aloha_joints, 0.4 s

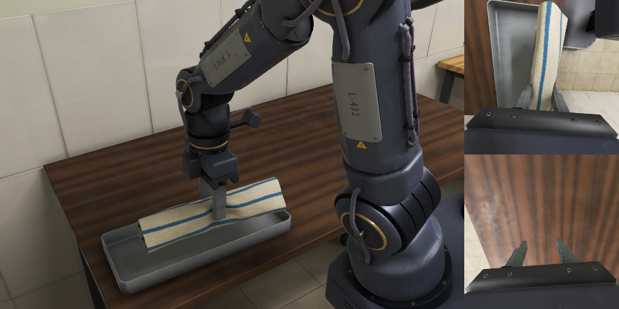R joints -13 35 -22 83 -9 62 -94, 526 -262 140, 0 0 -100, 100 6 0, 60. L joints 15 -2 -10 123 -23 52 -100, 292 363 135, 0 0 -100, -100 -2 0, 37. Torso joints 502. Base. Camera -273 611 603, 77 -39 -51, -47 -88 -3
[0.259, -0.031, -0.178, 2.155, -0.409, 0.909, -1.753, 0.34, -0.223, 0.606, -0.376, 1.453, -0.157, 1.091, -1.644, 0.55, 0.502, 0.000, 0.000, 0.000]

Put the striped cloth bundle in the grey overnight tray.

[0.268, 0.099, -0.189, 2.151, -0.425, 0.777, -1.720, 0.25, -0.223, 0.606, -0.376, 1.452, -0.156, 1.091, -1.645, 0.55, 0.502, 0.000, 0.000, 0.000]
